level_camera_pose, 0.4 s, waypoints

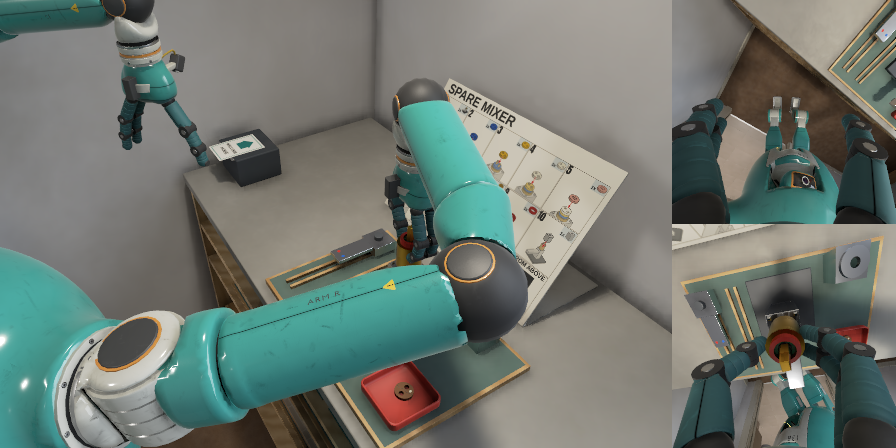R 104 548 639, 0 100 0, 38 0 -93, 34, tips 0 -26 145, 12 25 146, -12 26 147. L -289 433 754, 0 100 0, 89 0 -45, 126, tips 0 75 145, 12 -74 147, -12 -74 147. Base. Camera 714, -2 62 78, 100 3 0
R526637410500600500538500407034t500500500i500500500m500500500 L428608438500600500589500455126t500500500i500500500m500500500 B500500500

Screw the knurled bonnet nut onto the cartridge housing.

R526637410500600500537500407043t500496500i500505500m500505500
